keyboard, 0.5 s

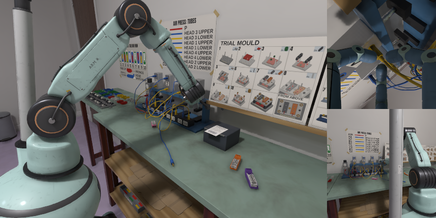R 152 276 953, 14 36 92, -94 34 1, 16, tips 0 -17 132, 14 8 132, -14 8 132. Base. Camera 438, -1 34 94, 100 2 0

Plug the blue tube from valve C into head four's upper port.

> a12 r24 s56 k4 q9 l7 z4 thumb 0 2 0
